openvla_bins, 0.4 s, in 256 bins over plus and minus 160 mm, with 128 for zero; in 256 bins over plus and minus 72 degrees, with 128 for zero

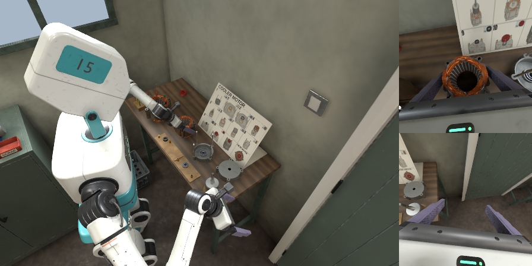R 144 304 904, 58 40 71, 32 69 -64, 128. L -78 -45 1487, 50 27 82, 58 60 -55, 128. Camera 1891, 0 -68 -73

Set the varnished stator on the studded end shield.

128 128 128 128 128 128 255 128 131 131 128 128 128 175
